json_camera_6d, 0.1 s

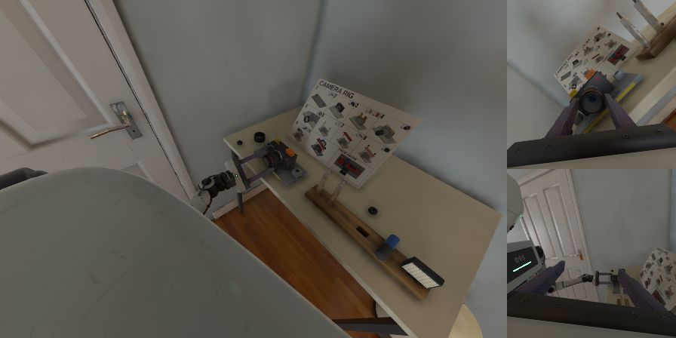R 355 32 194, -77 -42 48, 62 -30 73, 128. L 57 -32 709, 85 -40 36, 41 91 4, 64. Base. Head 38 48. Camera 1361, 0 -67 -74
{"right": {"position": [0.355, 0.032, 0.194], "rotation": [0.167, -0.855, -0.490, 0.615, -0.298, 0.730], "gripper": 0.128}, "left": {"position": [0.057, -0.032, 0.709], "rotation": [0.342, -0.114, -0.933, 0.410, 0.911, 0.039], "gripper": 0.064}, "base": [0.000, 0.000, 0.000], "head": [0.664, 0.836]}

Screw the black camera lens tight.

{"right": {"position": [0.355, 0.032, 0.194], "rotation": [0.167, -0.855, -0.491, 0.615, -0.298, 0.730], "gripper": 0.128}, "left": {"position": [0.055, -0.031, 0.709], "rotation": [0.142, -0.471, -0.871, 0.515, 0.786, -0.341], "gripper": 0.064}, "base": [0.000, 0.000, 0.000], "head": [0.664, 0.836]}
